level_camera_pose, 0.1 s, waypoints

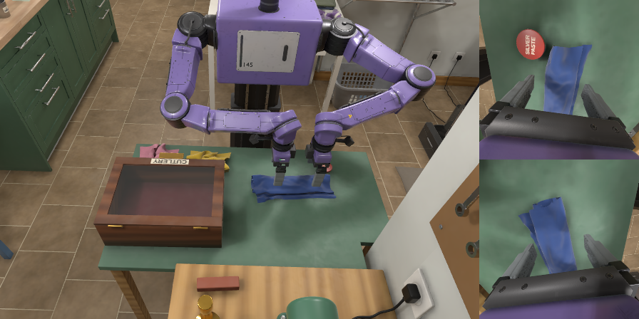R 160 857 745, 0 100 0, 0 0 100, 93. L 287 856 745, 0 100 0, 0 0 -100, 93. Base. Camera 931, 3 73 68, 100 -4 0
R540714436500600500500500600093 L572714436500600500500500400093 B500500500

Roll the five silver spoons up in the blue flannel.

R540715436500600500500500600093 L572715436500600500500500400093
